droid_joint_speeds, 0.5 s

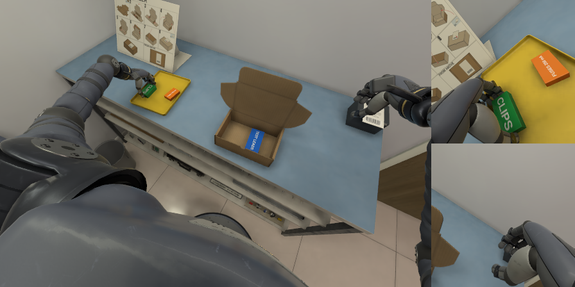R joints 41 33 -24 126 29 -95 43, 548 -173 1081, 27 14 -95, 96 0 28, 30, tips 15 24 125, 21 69 125, 4 70 126, -12 70 122, -28 72 109. L joints 25 57 -14 54 76 -51 -31, 546 620 821, 0 0 -100, -100 1 0, 71, tips 15 -4 124, 21 -90 126, 4 -91 125, -12 -87 122, -27 -87 109. Torso joints 715. Base. Head 26 60. Camera 110 30 1410, 45 22 -87, 44 -90 0

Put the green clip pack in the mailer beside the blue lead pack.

[0.00, 0.00, 0.00, 0.00, 0.00, 0.00, 0.00, 0.69, 0.000, 0.000, 0.000, 0.000, 0.000, 0.000, 0.000, 0.000, 0.000, 0.000, 0.000, 0.000, 0.000, 0.000, 0.000, -0.03, 0.07, 0.01, 0.13, -0.01, -0.05, 0.11, 0.43, 0.000, -0.004, -0.002, 0.000, 0.004, -0.001, 0.000, 0.003, 0.000, 0.000, -0.002, 0.000, 0.000, 0.000, 0.000, 0.000, 0.000, 0.000, 0.000, 0.00, 0.00]
